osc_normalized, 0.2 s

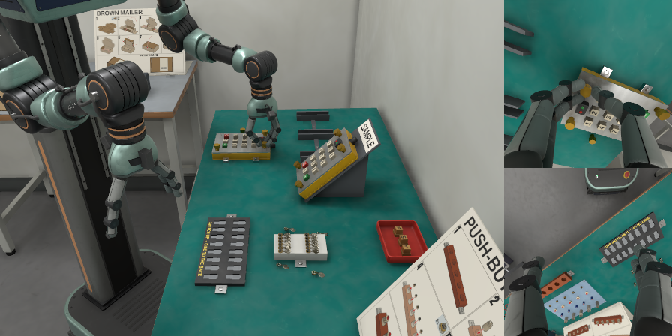R 476 -204 202, 0 0 -100, 0 100 0, 126, tips 0 -75 146, 12 74 147, -12 74 147. L 350 336 53, 0 0 -100, -59 -81 0, 8, tips 0 12 145, 12 -12 146, -12 -12 147. Base. Camera 1031 -570 679, -53 66 -54, 79 61 -4

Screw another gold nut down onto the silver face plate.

[0.000, 0.000, 0.000, 0.000, 0.000, 0.000, -1.00, 0.000, 0.000, 0.000, 0.000, 0.000, 0.000, 0.000, 0.000, 0.000, -0.003, 0.006, -0.001, 0.001, 0.001, -0.694, 1.00, 0.000, 0.000, 0.000, 0.000, 0.000, 0.000, 0.000, 0.000, 0.000, 0.000, 0.000, 0.000]
